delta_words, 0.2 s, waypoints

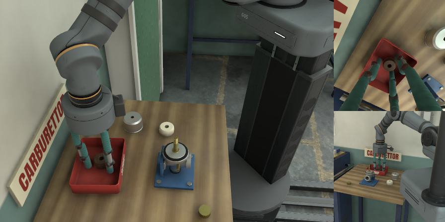R -160 601 469, 0 100 -1, 26 1 97, 49. Base. Camera 619, 0 68 73, 100 0 0

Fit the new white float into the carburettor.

R right 0 B500500500
